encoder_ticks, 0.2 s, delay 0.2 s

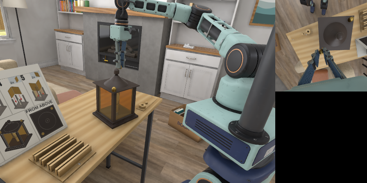R joints 25 71 93 86 108 -95 -143, 543 183 1055, 1 -1 -100, -44 90 -1, 18. Torso joints 404. Base. Camera -228 571 1277, 77 -51 -39, -52 -85 8
2327,2855,3107,3027,3281,972,416,18,404,0,0,2048

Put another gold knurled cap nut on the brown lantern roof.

2318,2863,3099,3028,3273,981,401,10,405,0,0,2048
